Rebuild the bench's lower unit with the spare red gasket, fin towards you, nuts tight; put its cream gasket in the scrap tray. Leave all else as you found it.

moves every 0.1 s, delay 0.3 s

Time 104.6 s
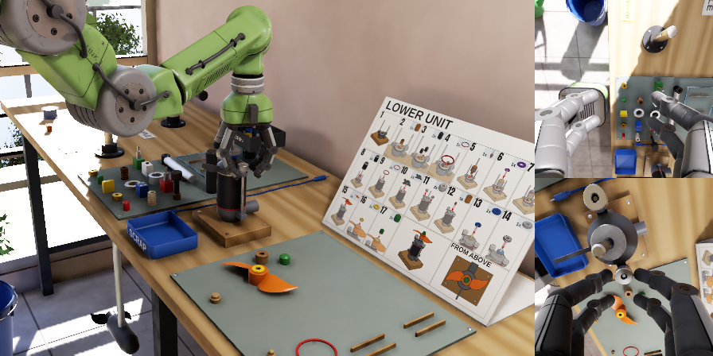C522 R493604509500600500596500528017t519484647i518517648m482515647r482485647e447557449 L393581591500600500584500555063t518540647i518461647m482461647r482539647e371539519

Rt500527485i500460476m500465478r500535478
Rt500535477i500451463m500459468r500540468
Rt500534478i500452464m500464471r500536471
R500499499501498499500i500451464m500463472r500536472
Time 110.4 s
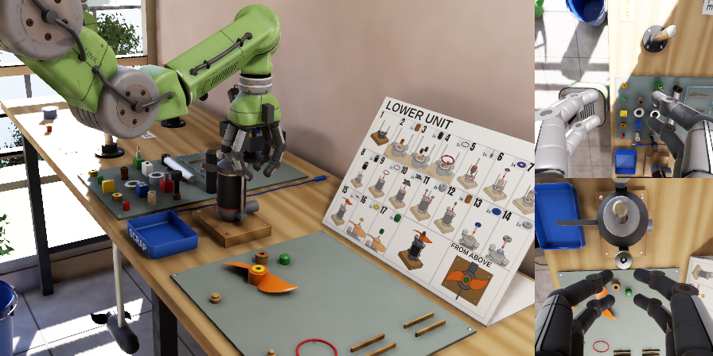C522 R494603505500600501584499554023t518482646i518521647m482520646r482480646e446559445 L393581590499600500584500555063t518540647i518461647m482461647r482539647e371539519

R502500523i500487497
R519499518i500489497
R524499504i500497499
R520499488i500501500
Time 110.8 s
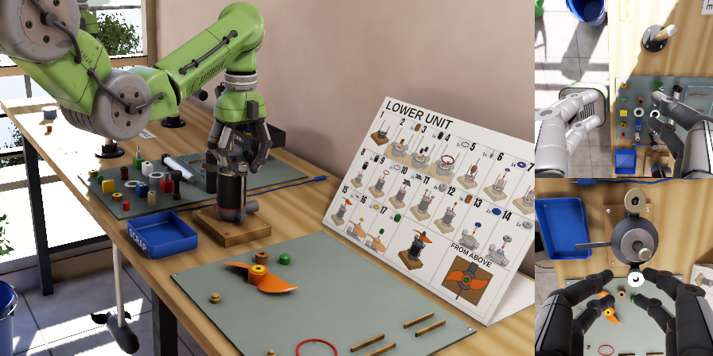C522 R490603512500600500584500554029t518480646i518524647m482520646r482480646e447555451 L393581591499600500584500555063t518540647i518461647m482461647r482539647e371539519

R515500479i500502501
R513500476
R503500481t499510498
R491499490t499510498
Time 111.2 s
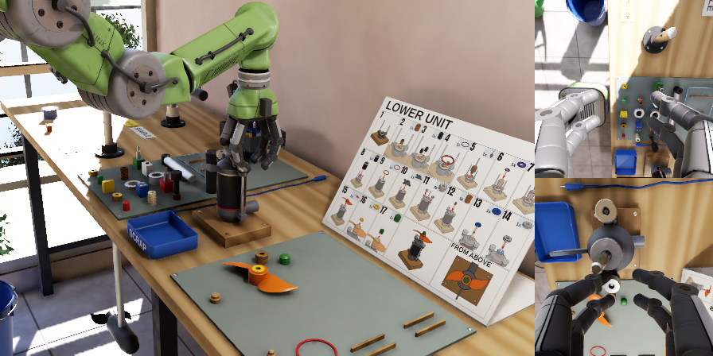C522 R497603514499600500584501555030t520474648i518519646m482520646r482480646e451553452 L392581591500600500584500555063t518540647i518461647m482461647r482539647e370539519

R489500496t500503499
Rt500499500
R497499500
hold
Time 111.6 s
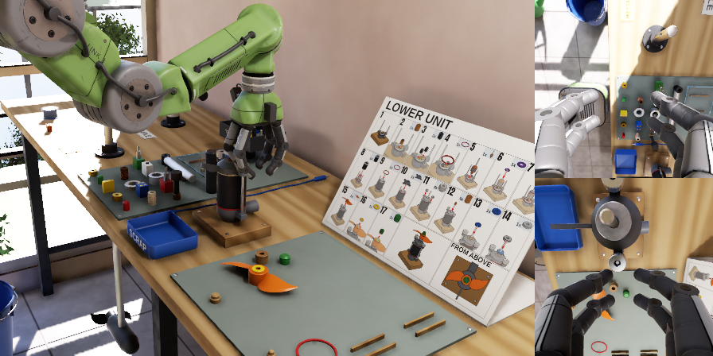C522 R497603507500600501584500555023t518482646i518520647m482520646r482480646e449556448 L393581590499600500584500555063t518540647i518461647m482461647r482539647e371539519

hold
hold
hold
R500499498
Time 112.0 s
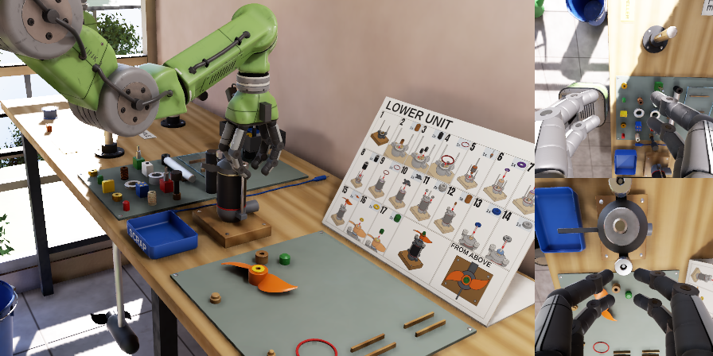C522 R496603508500600500584500555024t518480646i518520647m482520646r482480646e448556448 L392581591500600500584500555063t518540647i518461647m482461647r482539647e371539519

R500499498
hold
hold
hold
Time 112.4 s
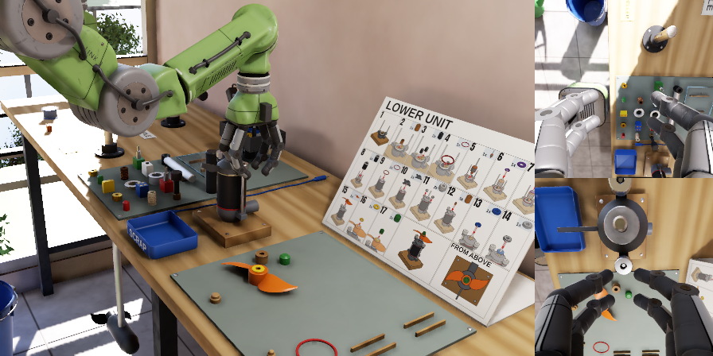C522 R496603507500600500584500555025t518480646i518520647m482520646r482480646e449556448 L393581591500600500584500555063t518540647i518461647m482461647r482539647e371539519

R494500492e497511496
R489500487
R486500495
R486498509
